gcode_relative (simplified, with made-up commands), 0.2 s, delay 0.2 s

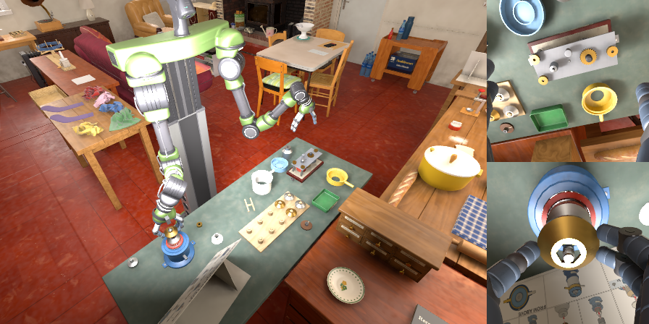R 361 -422 956, 0 0 -100, 15 99 0, 51, tips 0 -35 145, 12 34 146, -12 33 146. L 385 480 1067, 0 0 -100, 34 94 0, 126, tips 0 75 145, 12 -74 147, -12 -74 147. Base. Camera 1036 -610 1875, -55 51 -66, 70 72 -3

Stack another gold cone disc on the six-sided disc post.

T1 G91 G1 X0.0 Y0.0 Z0.0 A0.0 B0.0 C0.0 S36.4
